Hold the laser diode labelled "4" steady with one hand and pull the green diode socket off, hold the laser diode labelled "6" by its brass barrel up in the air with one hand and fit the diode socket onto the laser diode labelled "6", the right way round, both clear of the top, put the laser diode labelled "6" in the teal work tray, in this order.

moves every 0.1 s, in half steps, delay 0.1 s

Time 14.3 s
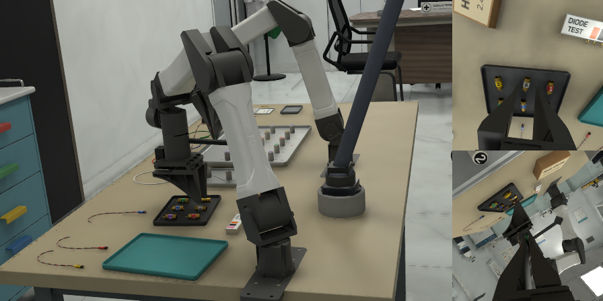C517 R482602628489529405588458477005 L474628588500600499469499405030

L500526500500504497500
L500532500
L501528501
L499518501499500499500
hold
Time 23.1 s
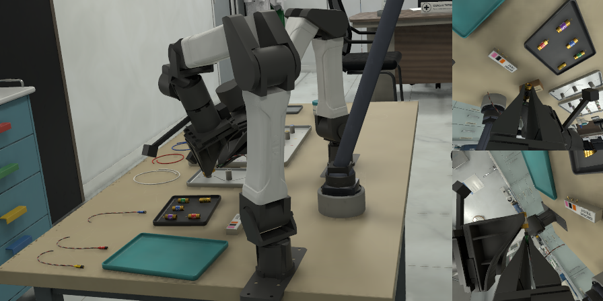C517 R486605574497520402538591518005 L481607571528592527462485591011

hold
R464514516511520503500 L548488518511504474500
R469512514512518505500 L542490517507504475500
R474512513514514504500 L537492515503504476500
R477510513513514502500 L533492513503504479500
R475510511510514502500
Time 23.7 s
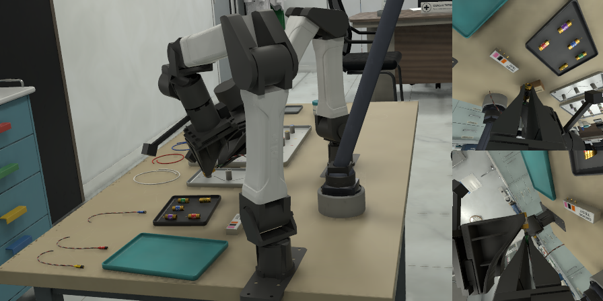C517 R486605574498523403536591521005 L481607571529593524462488592011

hold
L532494512
hold
L533494513
R469512514508518503500 L540490515510504478500
R462512518511520503500 L550488517511504474500
R462514518512520508500 L550488517509506474500
R464512516512518511500 L546490515506506473500
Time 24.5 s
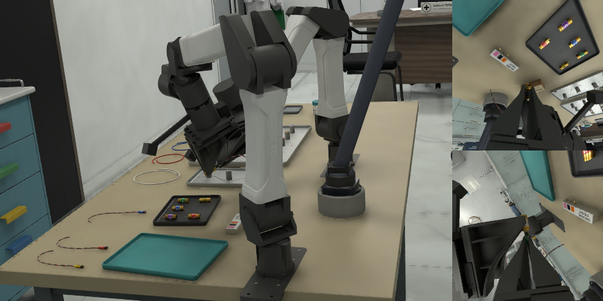C517 R485605574497524403536591522005 L481607572530592524463489592011

R464512516510518505500 L544490514509504474500
R464512516507518499500 L544488514513500475500
R464510516504522496500 L546488515517500477500
R466510516506526498500 L546488515517500477500
R466510516508526503500 L547490514513502475500
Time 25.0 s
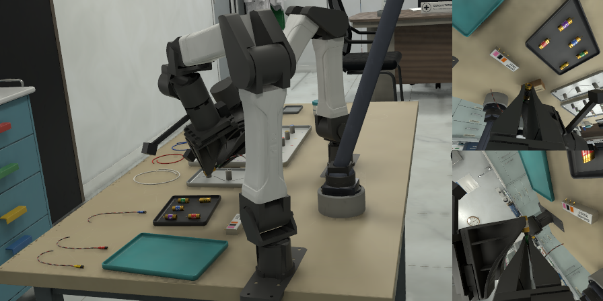C517 R485605574499524403537590522005 L481607572530592524463489592011

R466512516511524509500 L547490514509504474500
R466512516511520509500 L547490514507504472500
R465510515509518508500
hold
R465510515507518505500
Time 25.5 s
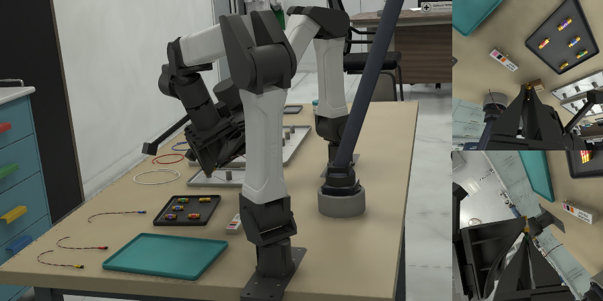C517 R485605574496525403537590522005 L481607572530592523463489592011

hold
hold
R471510512508516503500 L538490509510502478500
R478508509507512502500 L528492507507500483500
R484508506504510502500 L521496506505500488500
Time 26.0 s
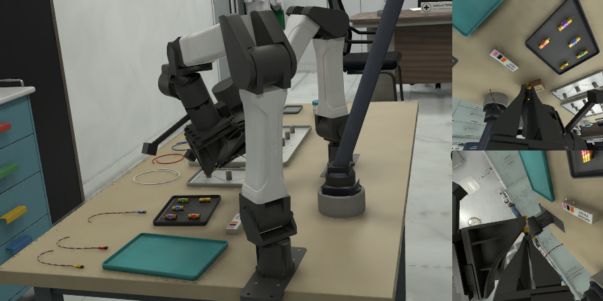C517 R485605574497525403537590522005 L481607572530592524463488592011

R491508502503506500500 L513500502502500490500
R497506500501502499500 L503502500500498494500
R501504499501500499500 L496502498499498499500
R501502499501500499500
L499500499500500500500
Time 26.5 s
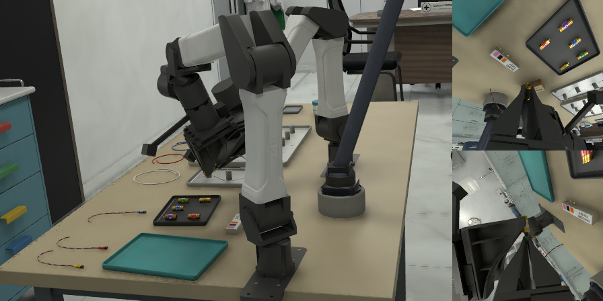C517 R486605573499524403537590522005 L480607571530593523462489592011

hold
hold
R497504503 L504500502501500499500
R494504502501504499510 L505498503502500496500
R494504502 L505498503
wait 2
R499502501
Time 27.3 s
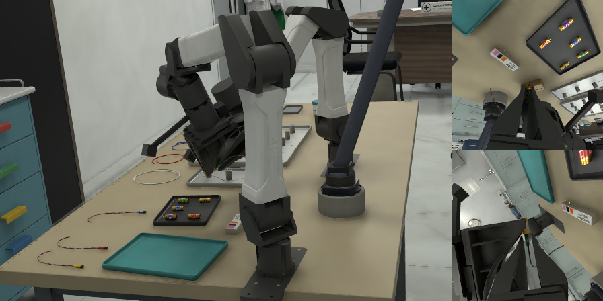C517 R485606574498525403538590522015 L481607572531592524461489592011

R499500511
R501498523
R503492540
R504488550
R502488538
hold
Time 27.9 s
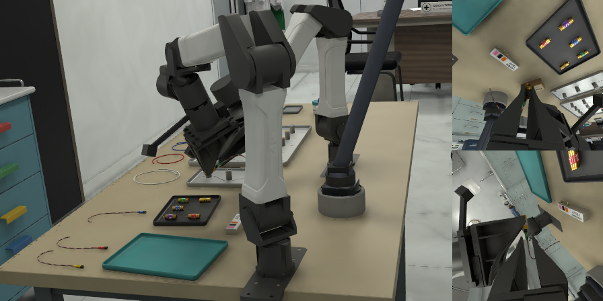C517 R485605580497525403538590522015 L480607572531592524461489592011

hold
hold
R500490500 L501500492499486499500
R500482500 L497500481495472497500
R501484499 L492502475492462497500
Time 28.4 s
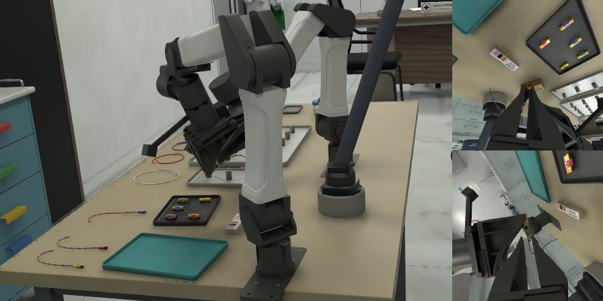C517 R485604583497525403538590522015 L480607571530592524459489591011

L489502475490458498500
L490502474490458498500
L492500473490458498500
L492500473490458498500
L490502474490458498500
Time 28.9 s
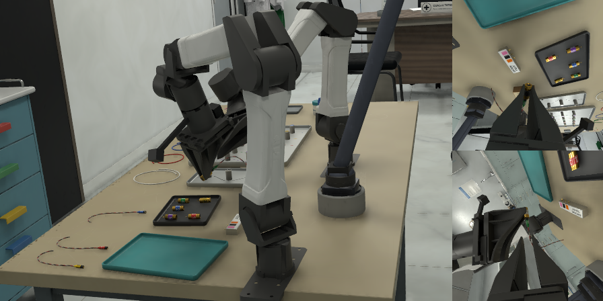C517 R485602582497525403538590522015 L479608565524593526432497573011

L490502474490458498500
L489500472490458498500
L489500472490458498500
L489500475490458498500
L490502474490458498500
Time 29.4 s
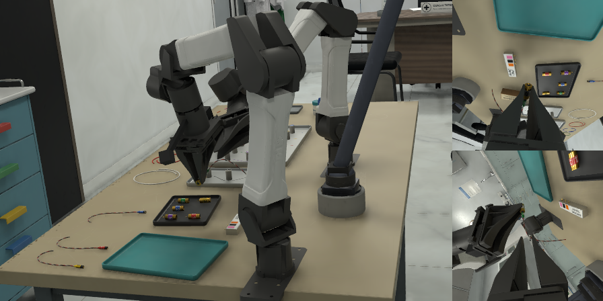C517 R485602582497525403538590522015 L476608559517595526412503547011

L489502472492458499500
L490502471492458499500
L490502474490458498500
L490502474490458498500
L489502472490458498500
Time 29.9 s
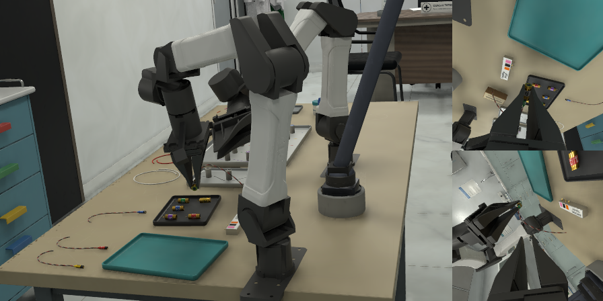C517 R485602582497525403538590522015 L474608553510597523401507514011

L490502471490458498500
L490500471492458497500
L492500473492458497500
L492500473490458498500
L493500471490458498500
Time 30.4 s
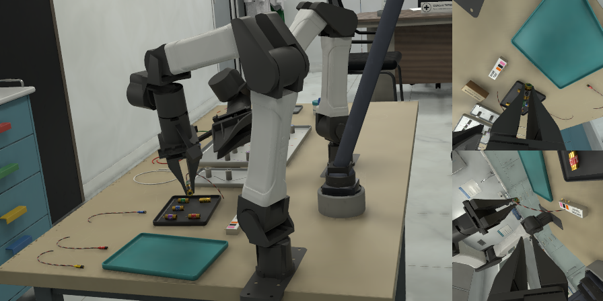C517 R485602582497525403538590522015 L472609546505598518402509480011

L493500471490458498500
L493502471490458498500
L492504473490458498500
L492506473490458498500
L493508474489458497500
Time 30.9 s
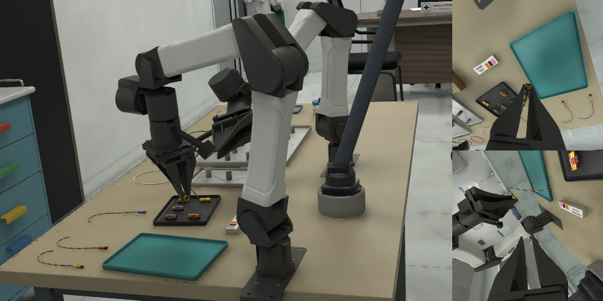C517 R485602582497525403538590522015 L470609540501599512415507448011

L493514477489458497500
L493522477490458498500
L493532477490458498500
L494544478490458498500
L494560478490458498500
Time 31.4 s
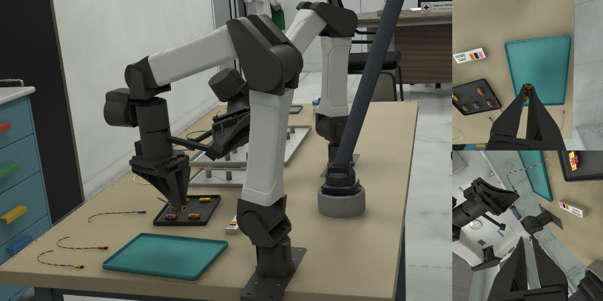C517 R485602582497525403538590522015 L468613534501600504437503423011

L496574480492460497500
L497578487493470498500
L499570496
L500546500
L501522499500498500500
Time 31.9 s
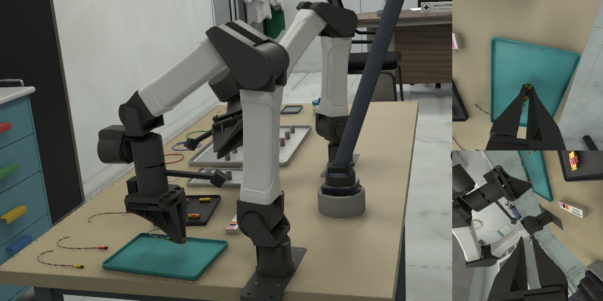C517 R485602582497525403538590522015 L467628531502600498459499409011

L500506497500498500500
hold
hold
L500506500
L499512501
L500514500
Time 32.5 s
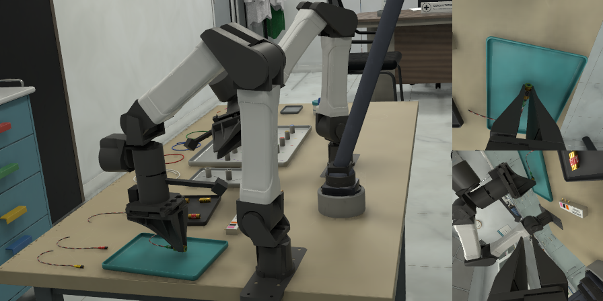C517 R485602582497525403538590522015 L467631531502600498460499408011

L500514500
L500510500
hold
hold
hold
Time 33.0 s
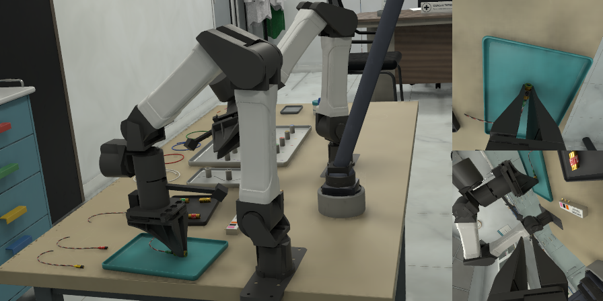C517 R485602582497525403538590522015 L467634531502600498460499408011

L499498499500500500510
L499496499500500500513
L500494500
L500490500
L499480499
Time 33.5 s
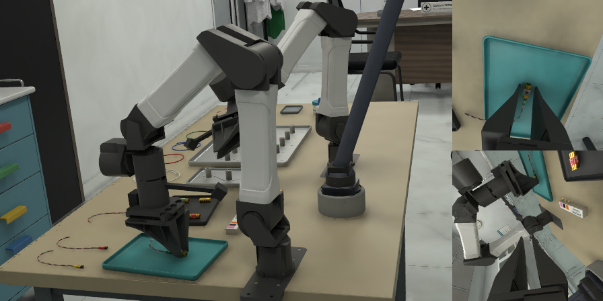C517 R485602582497525403538590522015 L467633531502600498460499408024

L500466500
L500446500503498503500
L500428500505496503503
L499412501511494506500
L500410503512494508500
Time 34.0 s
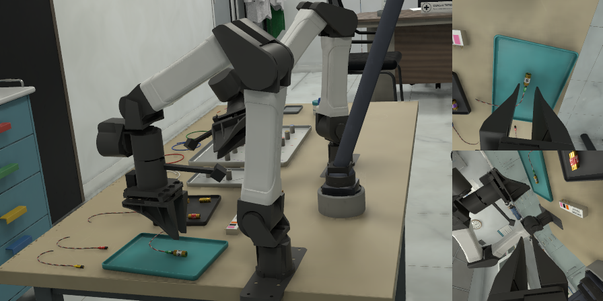C517 R485602582497525403538590522015 L467622531500600501461501408027

L501436501
L503468500504498502500
hold
L500498500
hold
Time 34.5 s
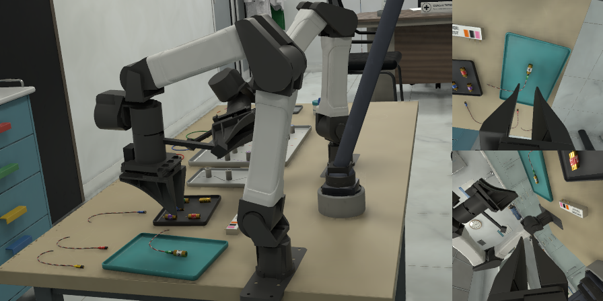C517 R485602582497525403538590522015 L467612531497600506464504407027

hold
hold
hold
hold
hold
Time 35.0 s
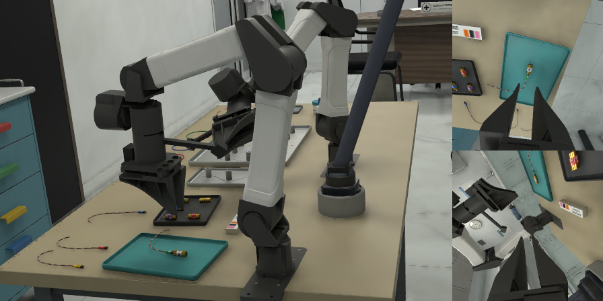C517 R485602582497525403538590522015 L467612531497600505464504407027

hold
hold
hold
hold
hold
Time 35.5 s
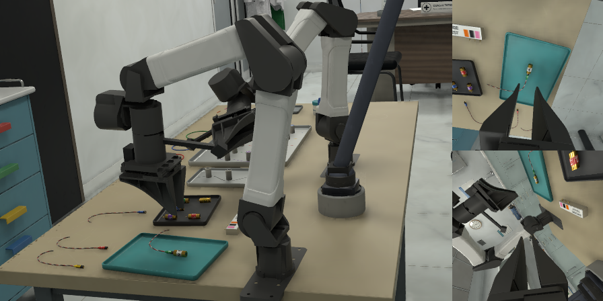C517 R485602582497525403538590522015 L467612531497600505464504407027

done
